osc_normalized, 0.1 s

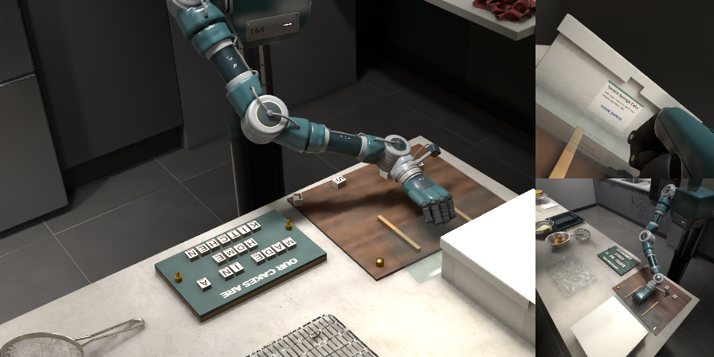R 545 278 17, 49 12 -86, 84 19 51, 0, tips 17 38 106, 20 42 64, 5 40 63, -10 40 66, -21 39 60. Base. Camera 1938 -491 1268, -80 20 -57, 29 95 -7

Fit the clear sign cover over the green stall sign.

[0.021, -0.005, 0.000, -0.002, -0.012, -0.016, 0.99, 0.000, 0.000, 0.000, 0.000, 0.000, 0.000, 0.000, 0.000, 0.000, 0.000, 0.000, 0.000, 0.000, 0.000, 0.000, 0.000, 0.000, 0.000]
